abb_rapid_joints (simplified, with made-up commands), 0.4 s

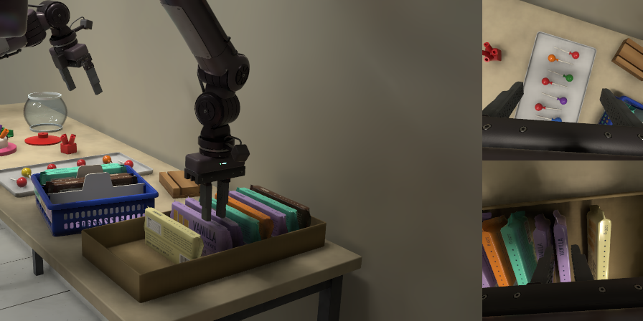R joints 79 91 -123 102 -47 -8 20, 287 -477 106, 0 0 -100, -98 20 0, 24. L joints -9 1 -9 125 -1 -93 10, 450 161 241, 37 -6 -93, -2 -100 6, 110. Torso joints 857. Base. Camera -587 -1284 564, 73 62 -28, 66 -75 4
T_ROB_R: MoveAbsJ [79.5,90.8,-122.8,102.3,-47.3,-8.1,19.7], v10, fine, tool0;
T_ROB_R: g_MoveTo 24.0;
T_ROB_L: MoveAbsJ [-9.3,0.8,-8.6,124.8,-1.4,-93.2,9.7], v10, fine, tool0;
T_ROB_L: g_MoveTo 110.0;
Set_torso [856.9];
Set_base [0.0,0.0,0.0];

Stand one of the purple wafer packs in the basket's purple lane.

T_ROB_R: MoveAbsJ [76.9,87.9,-124.4,100.2,-42.8,-8.1,20.3], v50, fine, tool0;
T_ROB_R: g_MoveTo 15.0;
T_ROB_L: MoveAbsJ [-9.4,0.7,-8.5,124.9,-1.4,-93.2,9.6], v10, fine, tool0;
Set_base [-0.1,0.1,0.0];
